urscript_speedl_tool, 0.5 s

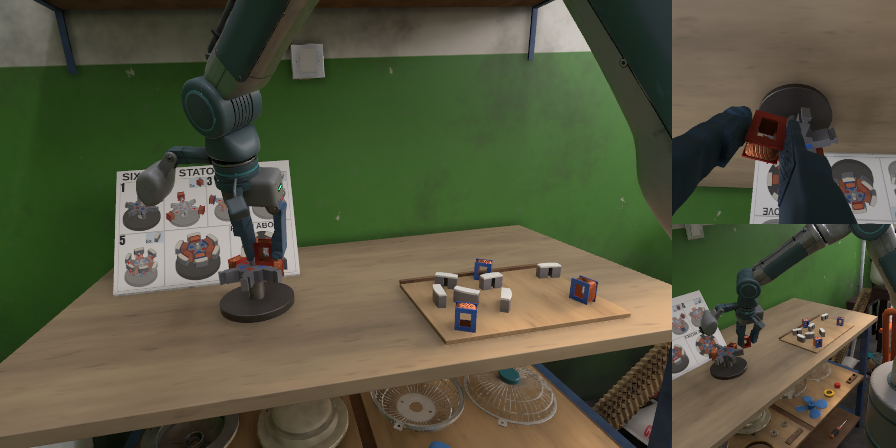R -149 195 569, -2 94 35, -99 -6 12, 32. Base. Camera 344, -1 27 96, 100 5 0

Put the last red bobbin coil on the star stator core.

speedl(in_tool([0.056, 0.085, 0.099, 0.04, -0.03, -0.15]), a=5)
rq_move(255)
set_base([0.000, 0.000, 0.000])
